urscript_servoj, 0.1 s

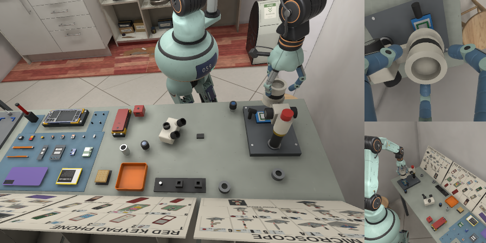R joints 9 23 104 2 48 -99, 476 -71 1015, 0 1 -100, 2 100 1, 72, tips 0 -44 146, 38 22 146, -38 22 146. Torso joints 311. Base. Camera 682 -597 1514, -52 33 -79, 67 74 -13
servoj([0.1548, 0.4081, 1.8098, 0.0367, 0.8379, -1.7256])
rq_move(126)
set_thumb([0.000, -0.044, 0.146])
set_index([0.038, 0.022, 0.146])
set_middle([-0.038, 0.022, 0.146])
set_torso([0.311])
set_base([0.000, 0.000, 0.0000])

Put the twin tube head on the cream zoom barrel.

servoj([0.1550, 0.3972, 1.8052, 0.0362, 0.8529, -1.7251])
rq_move(136)
set_thumb([0.000, -0.038, 0.146])
set_index([0.033, 0.019, 0.146])
set_middle([-0.033, 0.019, 0.146])
set_base([0.000, 0.000, 0.0001])
